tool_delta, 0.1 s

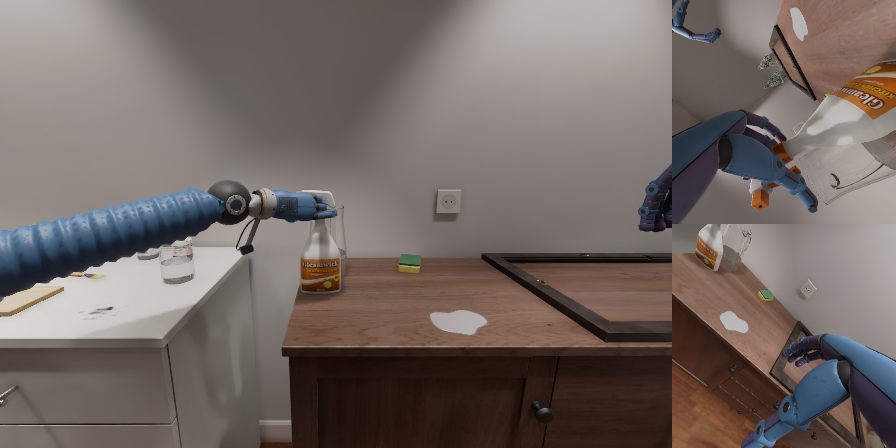R 444 85 333, 0 100 0, 0 0 100, 116, tips 15 -27 139, 23 111 142, 6 111 142, -11 111 137. L -58 132 737, 25 20 95, -97 6 24, 57, tips 15 9 141, 15 -92 142, 6 -34 80, -9 -31 71. Camera 342, 0 21 98, 100 0 0

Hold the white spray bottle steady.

R500500500500500500500 L500501505500500500499i500500500m500500499r500501500
